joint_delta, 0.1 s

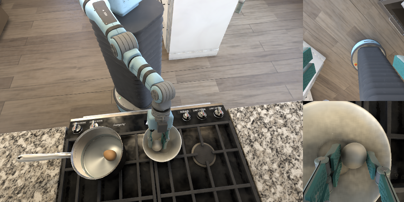R joints 72 18 23 -14 -76 27, 594 -462 247, 21 -40 -89, -68 -71 16, 41. L joints 100 0 15 0 -115 0, 552 212 446, 0 0 -100, 0 -100 0, 120. Torso joints 397. Camera 702 -605 905, -32 36 -87, 78 63 -3

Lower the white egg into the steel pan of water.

R469500626511406490499 L492500517500490500500
